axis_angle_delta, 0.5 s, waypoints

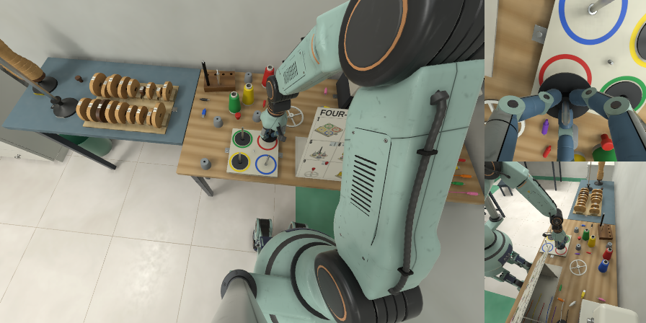R 416 148 88, -1 0 -100, 18 98 0, 13, tips 0 -14 146, 11 8 146, -14 9 146. Base. Camera 29 216 740, 36 4 -93, 11 -99 0

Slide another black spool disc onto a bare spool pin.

position: -0.1 0.0 -5.1; rotation: 0.33 -0.95 -0.02 0.2; gripper: 0.0; thumb: 0.0 1.1 -0.5; index: -1.6 -0.7 -0.9; middle: 1.7 -0.9 -1.0
base: 0.0 0.0 0.0
